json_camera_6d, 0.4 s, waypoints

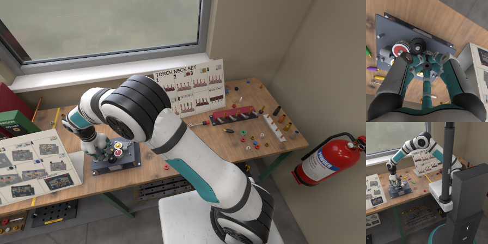R -373 147 807, 0 61 80, -95 -24 18, 18, tips 0 -18 146, 17 -5 146, 10 14 146, -10 13 147, -16 -5 146. Base. Camera 1701, 0 -61 -80
{"arm": {"position": [-0.373, 0.147, 0.807], "rotation": [-0.305, 0.757, -0.578, -0.952, -0.245, 0.182], "gripper": 0.018, "thumb": [0.000, -0.018, 0.146], "index": [0.017, -0.005, 0.146], "middle": [0.010, 0.014, 0.146], "ring": [-0.010, 0.013, 0.147], "little": [-0.016, -0.005, 0.146]}, "base": [0.000, 0.000, 0.000]}

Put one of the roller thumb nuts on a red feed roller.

{"arm": {"position": [-0.374, 0.148, 0.807], "rotation": [-0.916, 0.318, -0.246, -0.402, -0.732, 0.551], "gripper": 0.004, "thumb": [0.000, -0.003, 0.138], "index": [-0.003, 0.001, 0.134], "middle": [-0.003, -0.002, 0.134], "ring": [0.004, -0.004, 0.133], "little": [0.002, 0.000, 0.135]}, "base": [0.000, 0.000, 0.000]}
